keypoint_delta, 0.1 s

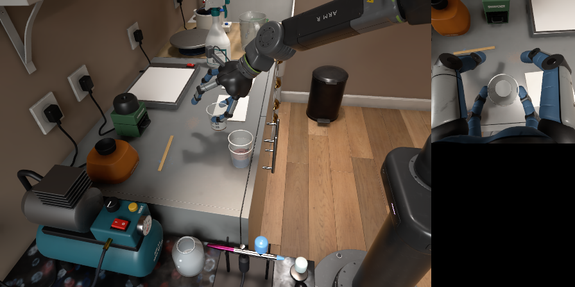R -48 445 689, -67 72 20, 69 49 53, 85, tips 0 -49 146, 50 0 147, -1 52 147, -52 1 147. Camera 567, -5 66 75, 100 7 0

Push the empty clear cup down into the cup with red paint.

R508447475504502481487498489t500500500i500500500m500496499r503500500
